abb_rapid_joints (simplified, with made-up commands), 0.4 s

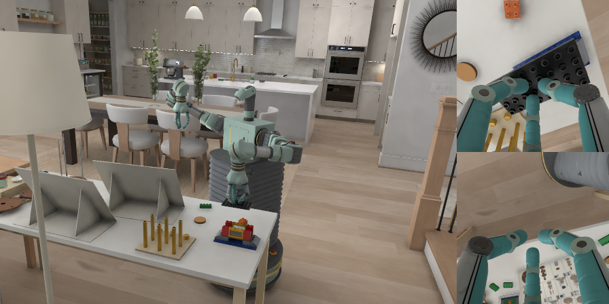R joints 127 56 -83 118 -110 145 119, 328 -274 344, 0 0 -100, 28 96 0, 18, tips 0 -17 147, 15 8 147, -15 8 147. L joints 103 58 -94 81 -126 122 102, 519 433 170, -1 -1 -100, -51 86 0, 14, tips 0 16 146, 13 -7 145, -13 -7 145. Torso joints 205. Base. Camera 1527 1453 833, -65 -70 -29, -74 67 5
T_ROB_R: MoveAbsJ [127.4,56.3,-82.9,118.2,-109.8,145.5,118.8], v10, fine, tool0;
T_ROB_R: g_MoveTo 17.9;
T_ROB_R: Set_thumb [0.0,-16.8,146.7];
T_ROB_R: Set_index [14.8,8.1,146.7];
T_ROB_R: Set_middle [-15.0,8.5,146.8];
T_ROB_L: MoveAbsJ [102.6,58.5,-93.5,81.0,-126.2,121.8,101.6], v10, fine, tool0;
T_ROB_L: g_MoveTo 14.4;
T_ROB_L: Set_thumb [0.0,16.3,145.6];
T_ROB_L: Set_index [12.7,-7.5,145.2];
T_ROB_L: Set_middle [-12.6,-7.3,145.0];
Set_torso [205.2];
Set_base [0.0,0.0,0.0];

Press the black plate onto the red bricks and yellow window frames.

T_ROB_R: MoveAbsJ [127.4,56.3,-82.9,118.3,-109.8,145.5,118.8], v10, fine, tool0;
T_ROB_R: g_MoveTo 18.0;
T_ROB_R: Set_thumb [0.0,-16.7,146.6];
T_ROB_R: Set_index [14.9,8.1,146.6];
T_ROB_R: Set_middle [-15.1,8.4,146.8];
T_ROB_L: MoveAbsJ [94.1,56.4,-92.5,67.9,-124.7,111.8,96.0], v200, fine, tool0;
T_ROB_L: g_MoveTo 0.0;
T_ROB_L: Set_thumb [0.0,8.2,141.7];
T_ROB_L: Set_index [2.8,-1.6,139.2];
T_ROB_L: Set_middle [-2.7,-1.3,139.1];
Set_base [-0.1,0.2,0.0];
